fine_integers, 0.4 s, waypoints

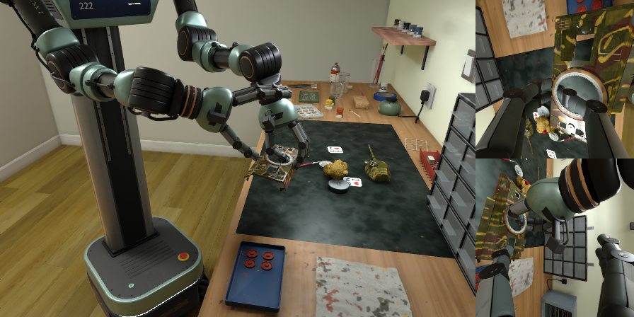R 691 54 265, 41 84 -37, 26 28 92, 126, tips 0 -75 145, 12 74 147, -12 74 147. L 696 136 154, 36 11 -92, -82 -43 -38, 0, tips 0 8 144, 12 -9 146, -12 -9 146. Camera 1142 -403 510, -69 57 -45, 65 76 -2
69097,5352,26529,6846,23533,16425,12610,0,-7539,14537,1151,7367,14672,-1152,7367,14672,69571,13554,15352,-24053,14807,-3681,0,0,770,14396,1152,-913,14604,-1152,-918,14604

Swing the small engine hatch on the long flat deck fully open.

69114,5343,26537,6845,23530,16431,12610,0,-7487,14560,1151,7360,14675,-1152,7360,14675,65311,26456,17421,-23818,14933,-3924,0,0,-470,13827,1151,122,14173,-1151,214,14119
